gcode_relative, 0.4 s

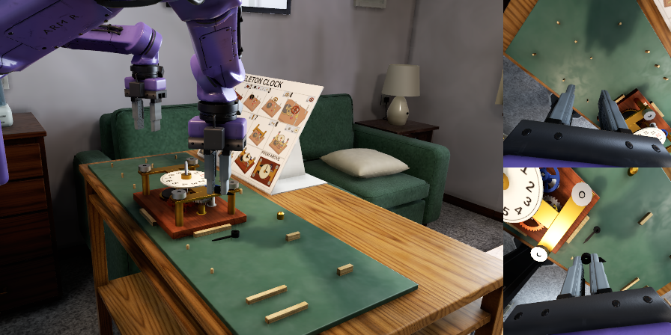R 451 -180 917, 0 -1 -100, 78 -63 0, 14. L 469 242 947, 0 0 -100, 58 -82 0, 40. Base. Camera 109 -820 1179, 52 80 -30, 84 -54 3

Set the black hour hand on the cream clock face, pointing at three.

T1 G91 G1 X1.5 Y86.4 Z19.5 A0.4 B-0.1 C-15.6 S0.0
